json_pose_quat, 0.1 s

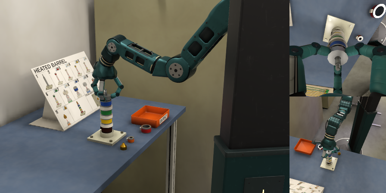R 393 424 170, 0 0 -100, -71 -70 0, 35, tips 0 -26 136, 22 13 136, -22 13 135. Base. Camera -1011 436 652, 94 -11 -32, -12 -99 0
{"arm": {"position": [0.393, 0.424, 0.170], "rotation": [0.001, 0.922, -0.386, 0.003], "gripper": 0.035, "thumb": [0.000, -0.026, 0.136], "index": [0.022, 0.013, 0.136], "middle": [-0.022, 0.013, 0.135]}, "base": [0.000, 0.000, 0.000]}

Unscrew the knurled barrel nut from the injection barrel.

{"arm": {"position": [0.393, 0.424, 0.171], "rotation": [0.002, 0.919, -0.394, -0.001], "gripper": 0.021, "thumb": [0.000, -0.024, 0.135], "index": [0.019, 0.011, 0.135], "middle": [-0.019, 0.011, 0.134]}}
